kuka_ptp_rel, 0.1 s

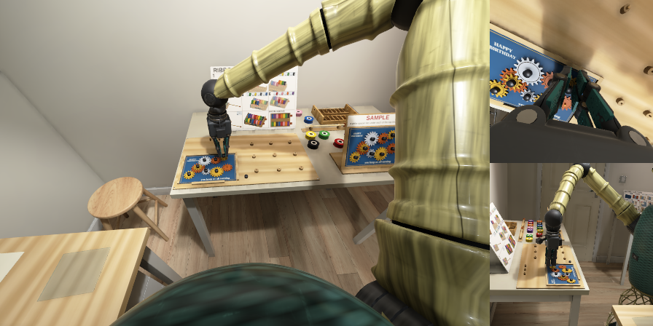R joints 133 21 46 109 -55 -59 59, 672 -24 849, -1 -1 -100, 6 -100 1, 13. Torso joints 448. Camera 130 -16 1299, 70 -13 -70, -19 -98 0

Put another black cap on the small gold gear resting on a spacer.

PTP_REL {A1 -0.12, A2 -0.14, A3 -0.01, A4 -0.17, A5 0.01, A6 0.05, A7 -0.03}
GRIP(7.0)
